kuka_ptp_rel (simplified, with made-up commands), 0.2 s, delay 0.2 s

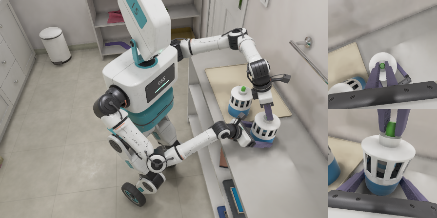R joints 47 1 -53 83 -145 50 5, 587 181 24, 52 70 -49, 80 -60 0, 107. L joints 108 28 -92 83 -97 96 -98, 586 181 166, 33 18 -93, 49 -87 0, 18. Torso joints 297. Base. Camera 685 -629 964, -45 53 -72, 79 61 -5

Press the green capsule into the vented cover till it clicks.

R: PTP_REL {A1 -0.05, A2 0.03, A3 0.02, A4 0.03, A5 0.03, A6 -0.07, A7 -0.01}
R: GRIP(127.7)
L: PTP_REL {A1 -0.06, A2 0.06, A3 0.01, A4 0.12, A5 -0.06, A6 -0.12, A7 0.05}
L: GRIP(43.7)
